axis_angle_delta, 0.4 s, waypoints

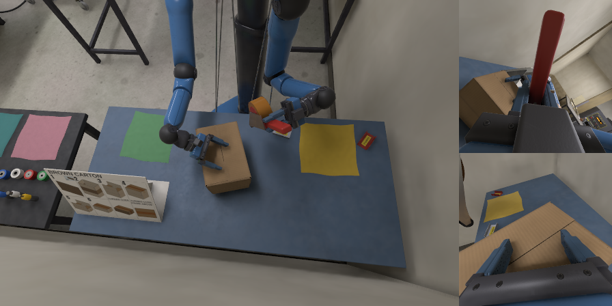R 528 177 211, -19 83 -52, 97 22 0, 94. L 398 307 374, 81 -59 -1, -44 -61 66, 26. Base. Camera 755 391 1067, -28 -21 -94, -47 88 -6

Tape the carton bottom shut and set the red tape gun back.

right position: 0.0 0.0 -0.7; rotation: -1.00 0.06 0.00 0.7
left position: 1.5 -3.9 0.7; rotation: -0.14 0.05 -0.99 5.1; gripper: 0.0
base: 0.0 0.0 0.0
